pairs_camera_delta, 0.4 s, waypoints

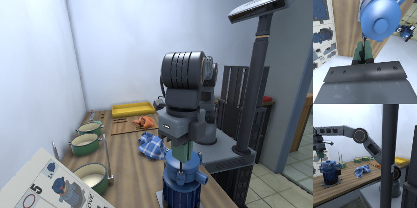R 58 115 325, 3 95 30, 76 -21 62, 5. Base. Camera 445, -2 -95 -30

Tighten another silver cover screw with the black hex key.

position x=+4 y=-13 z=+0 rotation rx=+0.5 ry=+17.9 rz=+5.6 grip=-3 | base forward=+0 left=+0 turn_left=+0.0
